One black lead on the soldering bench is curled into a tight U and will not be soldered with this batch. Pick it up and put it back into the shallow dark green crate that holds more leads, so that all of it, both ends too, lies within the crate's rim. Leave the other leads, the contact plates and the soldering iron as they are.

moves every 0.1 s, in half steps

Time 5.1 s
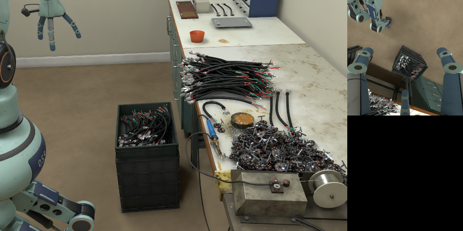C532 R392611564500600499493501600142t500418647i571541647m429541647e396501491

Rt500501500i499500500m501500500
R510500502t500512500i490494500m510494500
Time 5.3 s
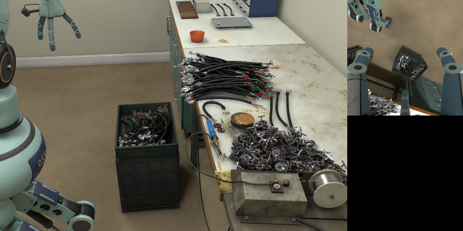C532 R392611564500600499493501600142t500419647i570541647m430541647e396501491

R528500503
R552500506t500511499i491495499m509495499
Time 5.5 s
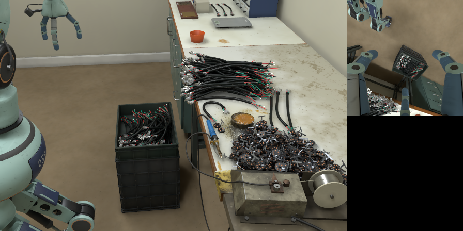C532 R394611565500600499493501600129t500428647i563536647m437536647e397501491

R572502507500502498500t500507499i491495499m509495499
R590504504502504496500t500506500i490495500m510495500
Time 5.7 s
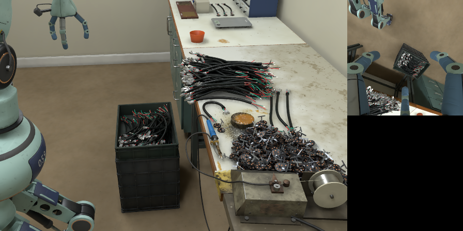C532 R402611565500600499493501600119t500432646i558534647m442534647e399502492

R600504502504506494500t500505500i490494500m510494500
R604504498504508492500t500506500i489494500m511494500
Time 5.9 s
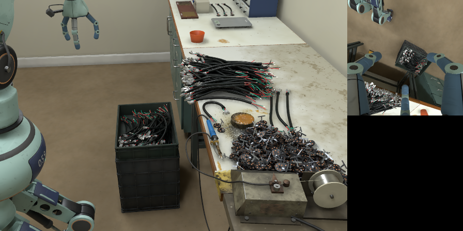C532 R416611566502600501496499600104t500437647i551529647m449529647e402503492

R604504494504510492500t500507500i490494500m510494500
R604504490506512490500t500508500i490494500m510494500
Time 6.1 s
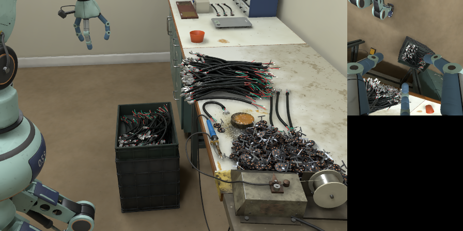C532 R424612565504600502499498600095t500440646i546527647m454527647e405504491

R603504486505514488500t500508500i490494500m510494500
R601504482505514488500t500508500i490494500m510494500
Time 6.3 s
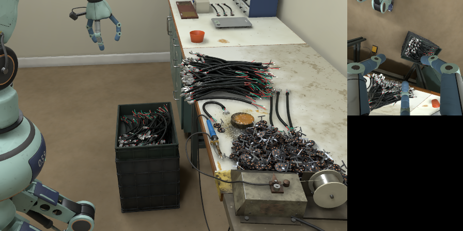C532 R438612563509600504505496600080t500446646i539523647m461523647e408504491

R601504478507514488500t500509500i490494500m510494500
R601506474507516488500t500510500i496497500m504497500
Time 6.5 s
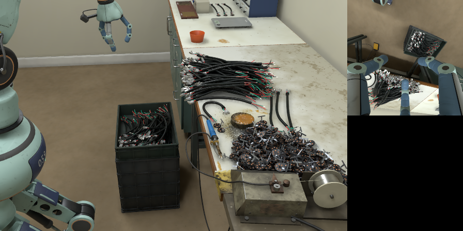C532 R449613561513599506510492599067t500451647i533519647m467519647e410505490

R599506468507516488500t500512500i496497500m504497500
R597506464507516486500t500512500
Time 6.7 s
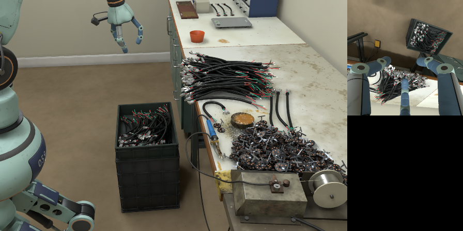C532 R460614557518598508516489598061t500459647i532518647m468518647e413505488

R594506462507516486500t500503499i493496498m507496498
R594508458505516486500t500512497i481490494m519490494
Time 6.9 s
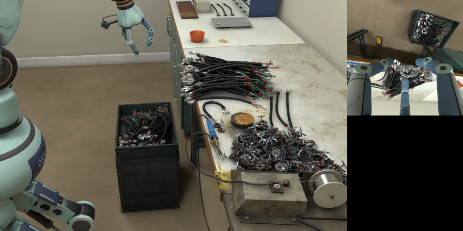C532 R471615553523597509521486597053t500462646i528516646m472516646e415506487

R594508454505516488500t500504499i495497499m505497499
R592508450505514488500t500512498i490494497m510494497
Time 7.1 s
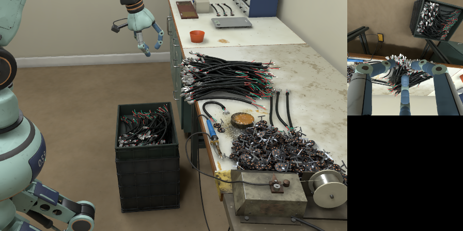C532 R481615548527596510526483595037t500468645i521512644m479512644e418506485

R588508448505514488500t500497502i510506503m490506503
R588508444505514488500
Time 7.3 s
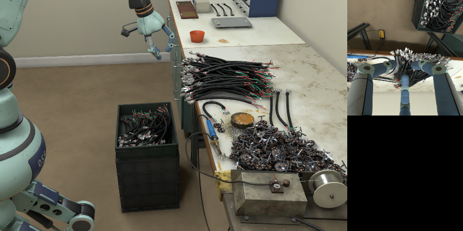C532 R488616544531595510529480594034t500471645i520511644m480511644e421507484

R586508442506512490500
R583508438506510492500m495503501
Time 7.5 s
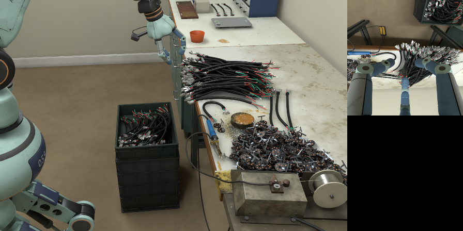C532 R498617537534593511533477592050t500466647i528516646m472516646e424508482

R579510439504510492500
R574510443502508494500
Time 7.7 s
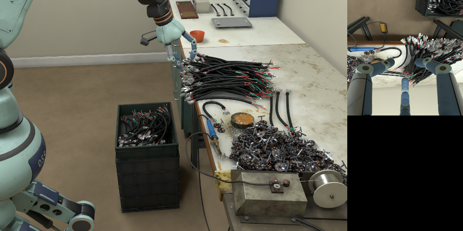C532 R509618529538592511536474590053t500465647i529517646m470517646e427510481

R564508449500504496500
R548504460
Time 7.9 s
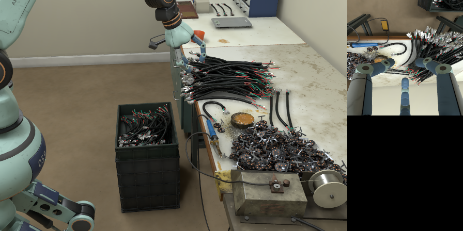C532 R515619524538592511536474589053t500465647i530517646m470517646e430511479

R533502473500500498500
R517502485
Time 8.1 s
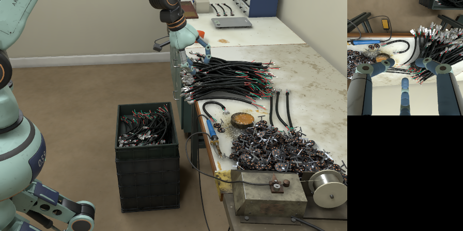C532 R518619522539591511536474589053t500465647i530517646m470517646e432512479

R508500494
hold
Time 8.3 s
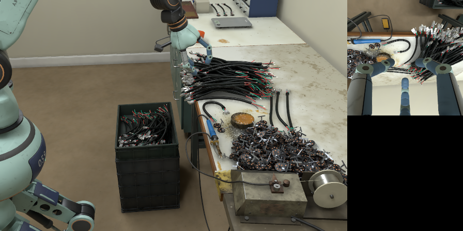C532 R519619521539591511536474589053t500465647i530517646m470517646e432512478

hold
hold
R498504500
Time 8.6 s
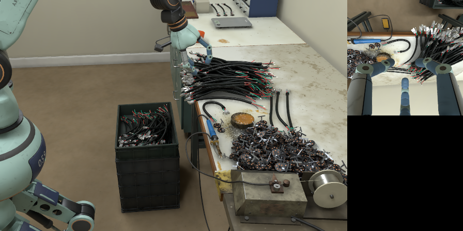C532 R519619521539591511536474589053t500465647i530517646m470517646e432512478

R498516500e500514500
R498530500e500530500
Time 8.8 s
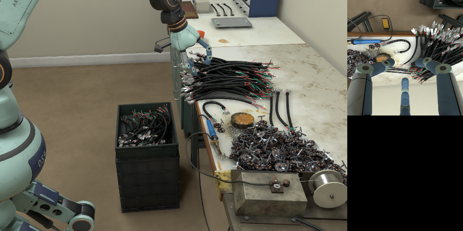C532 R518621521539591511536474589053t500465647i530517646m470517646e432513479

R498540500e500540500
R500546500e504544500
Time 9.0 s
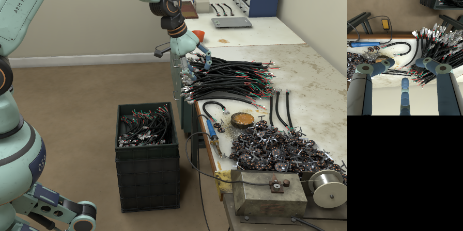C532 R518625521539591511536474589053t500465647i530517646m470517646e432518478

R502552500e506546502
R502546500e504544500
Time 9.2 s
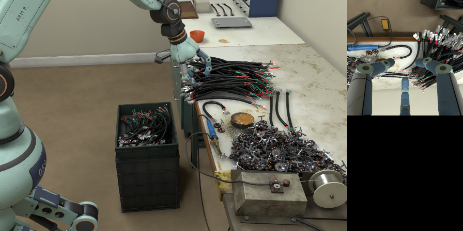C532 R518630521539591511536474589053t500465647i530517646m470517646e433523479

R500544500e504542500
R500542500e504540500
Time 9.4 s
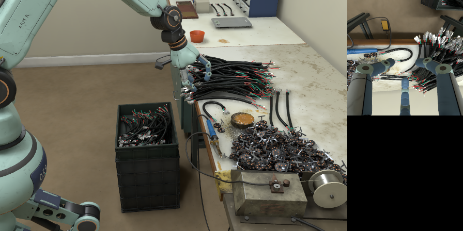C532 R518636521539591511536474589053t500465647i530517646m470517646e433527479

R502540500e502540498
R502540500e502542498
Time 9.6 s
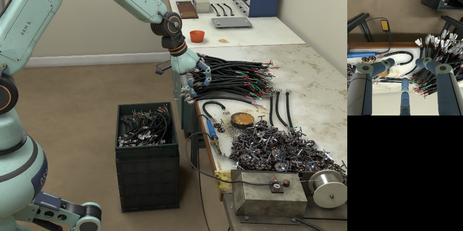C532 R519640521539591511536474589053t500465647i530517646m470517646e433532478

R500544500e504544498
R500542500e502542498
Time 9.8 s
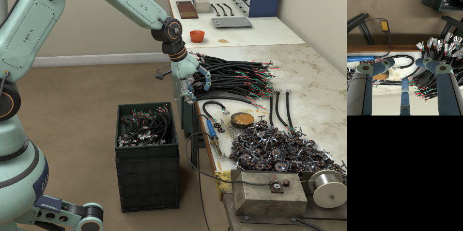C532 R519645521539591511536474589053t500465647i530517646m470517646e434536478

R500542500e502542498
R500540500e502540496
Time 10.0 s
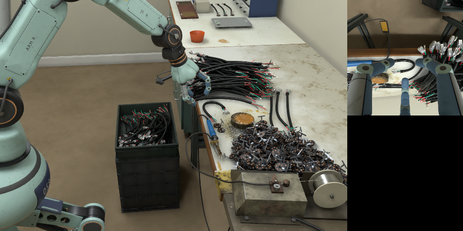C532 R519650521539591511536474589053t500465647i530517646m470517646e434541478

R500532500e500538494
R500518500e496528492
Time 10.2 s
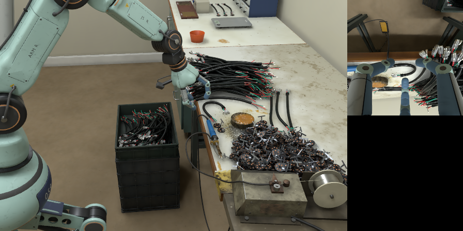C532 R519654521539591511536474589053t500465647i530517646m470517646e434545477

R498506500
hold
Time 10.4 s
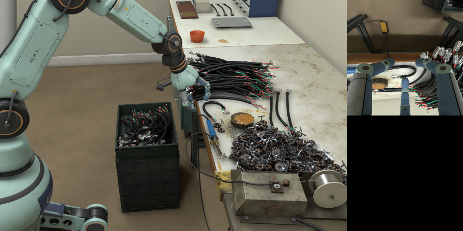C532 R519654521539591511536474589053t500465647i530517646m470517646e433547477

hold
hold
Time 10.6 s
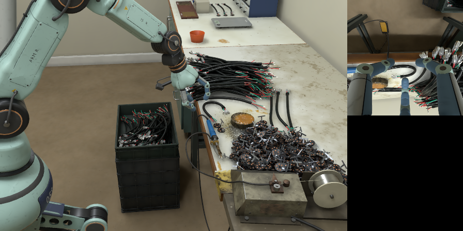C532 R518654521539591511536474589053t500465647i530517646m470517646e433546477

hold
R500502500
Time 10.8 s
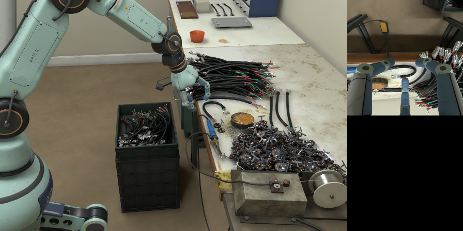C532 R518654521539591511536474589053t500465647i530517646m470517646e433546477

R502506500
R502510500
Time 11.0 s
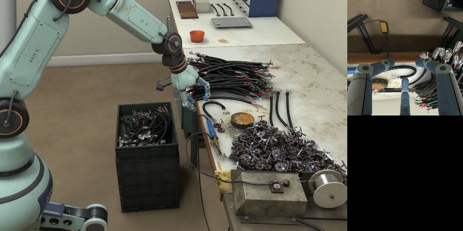C532 R519655521539591511536474589053t500465647i530517646m470517646e434547477

R504512500
R504512500
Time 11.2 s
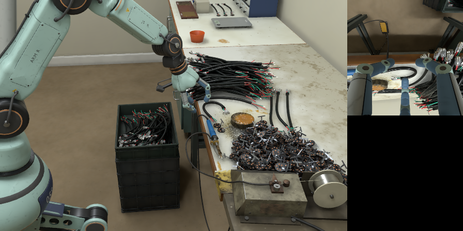C532 R519656521539591511536474589053t500465647i530517646m470517646e434547477

R504512500
R502512500
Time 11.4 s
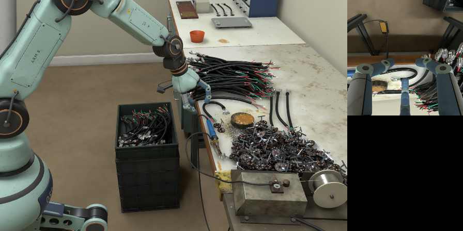C532 R519657521539591511536474589053t500465647i530517646m470517646e435548477

R502512500
R502512498
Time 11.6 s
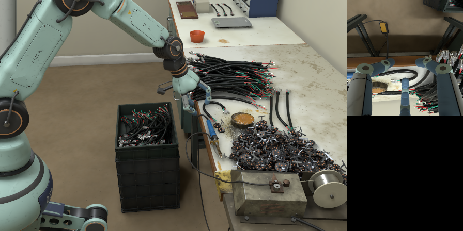C532 R520659521539591511536474589053t500465647i530517646m470517646e436548478

R504512500
R504510500
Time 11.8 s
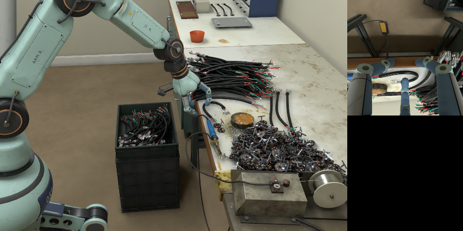C532 R520660521539591511536474589053t500465647i530517646m470517646e436549478

R504510500
R504510500
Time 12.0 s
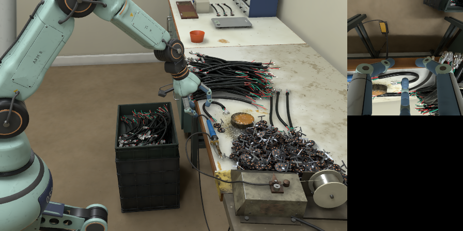C532 R520661521539591511536474589053t500465647i530517646m470517646e437549478

R504512500
R504512500
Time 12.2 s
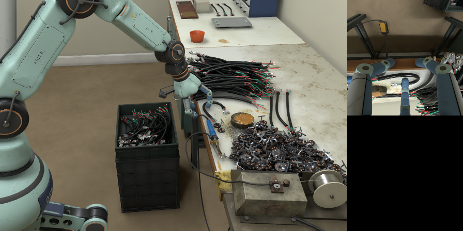C532 R521662521539591511536474589053t500465647i530517646m470517646e438550479

R504510502
R504510502
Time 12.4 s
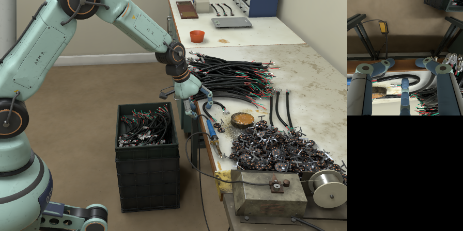C532 R521663521539591511536474589053t500465647i530517646m470517646e439551479

R506510502
R500500500
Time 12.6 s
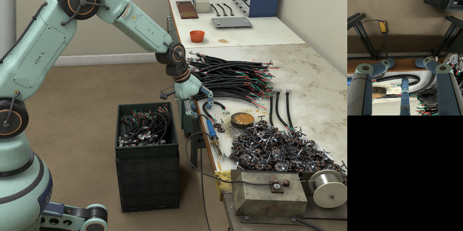C532 R522663521540591511536473589053t500465647i530517646m471517646e439551479

hold
R498500500
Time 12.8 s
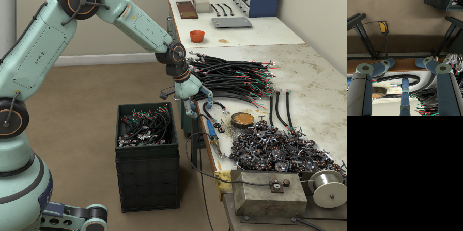C532 R521663521539591511536474589053t500465647i530517646m470518646e439551479

hold
hold
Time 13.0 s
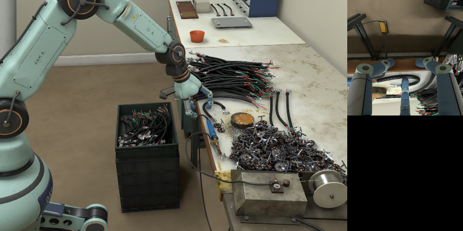C532 R521663521539591511536474589053t500465647i530517646m470518646e439551479

hold
hold
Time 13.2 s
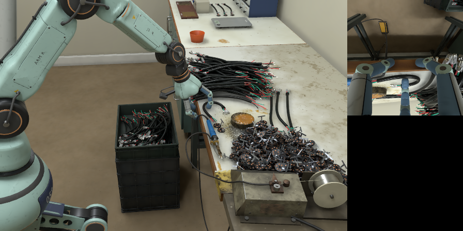C532 R521663521539591511536474589053t500465647i530517646m470518646e439551479

R498498500t500507500i494497500m506496500
R494496500t500512500i490494500m510494500
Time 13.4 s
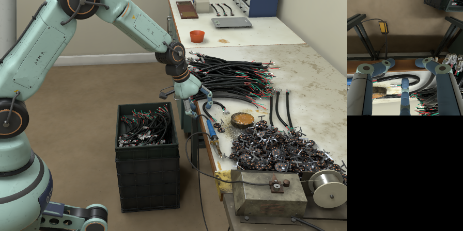C532 R521663521539591511536474589048t500469647i527516646m472516647e438551479

R492494500t500512500i490494500m510494500
R492496498t500512500i490494500m511494500
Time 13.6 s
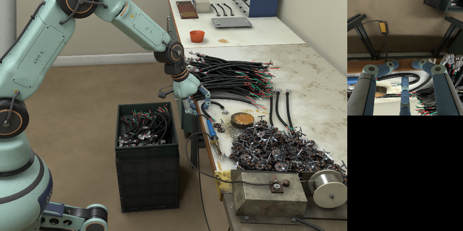C532 R520662521539591511536474589036t500475647i522513647m476514647e438550479

R494498498t500512500i490494500m511494500
R494498498t500505500i491495500m511494500
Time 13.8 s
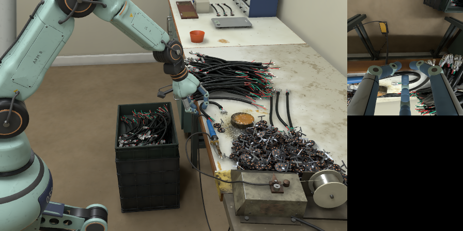C532 R519661521539591511536473589022t500484647i515509647m481512648e437549478

R494500500t500505500i496497500m507496499
R492500500t500501500
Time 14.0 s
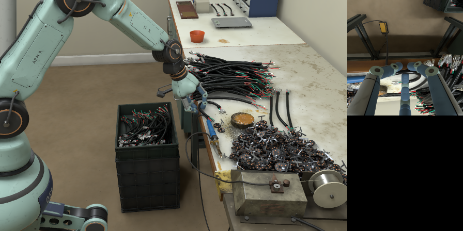C532 R519661521539591511536473589016t500485647i512507647m483510648e437549478

R492502500t500506498i495497497m509495495
R494500498t500510496i489494494m514492493
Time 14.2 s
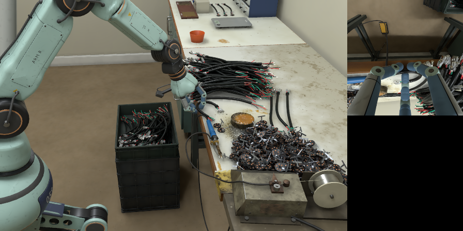C532 R518661521539591511536474589012t500488646i511506646m485509647e436549478

Rt500512494i486492492m516490491
Rt500508496i490494494m512493493
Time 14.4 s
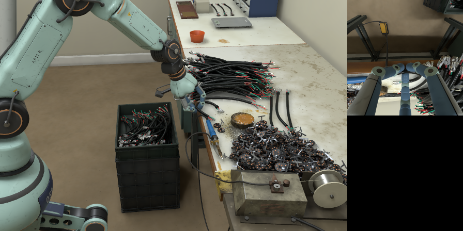C532 R518661521539591511536474589009t500490646i510505645m487508646e436548478

Rt500504498i495498497m507495496
Rt500502499i497499499m505497498
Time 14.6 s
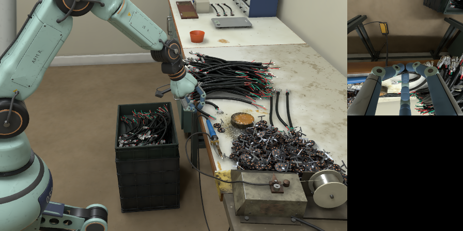C532 R518661521539591511536474589009t500490645i510505645m487508646e436548478

hold
hold
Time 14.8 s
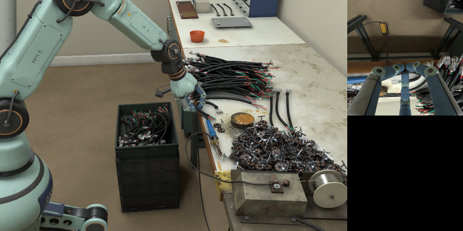C532 R518661521539591511536474589009t500489646i511505645m486508647e436549478

hold
hold
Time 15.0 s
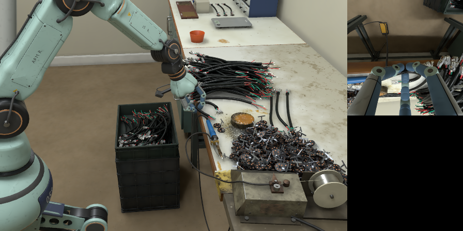C532 R518661521539591511536474589010t500489646i511505645m486508647e436549478

R500486500i496499498m506496497
R500470500t500503499m507496497
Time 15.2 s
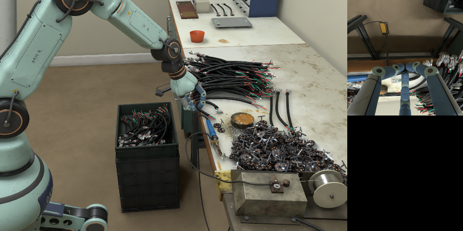C532 R518660521539591511536474589010t500489646i511504645m486508647e435548478

R496448500i495499498
R490432502
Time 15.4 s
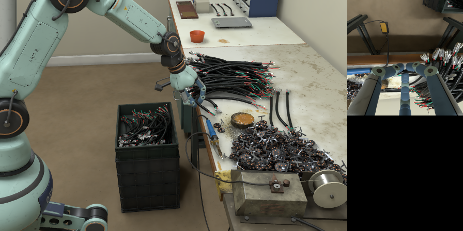C532 R517653521539591511536474589009t500489646i510504645m486508647e433546476

R466428505t500504498m508495497
R436436511i494498497m508495496
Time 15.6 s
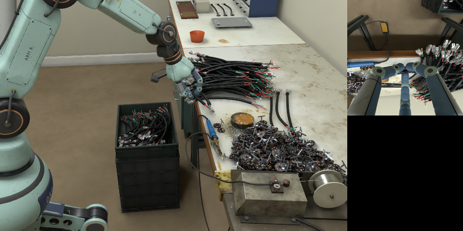C532 R513645522539591511536474589009t500489646i511504645m486508647e428543474

R411462514
R397486516502500502500t500506497i492497496m510494495
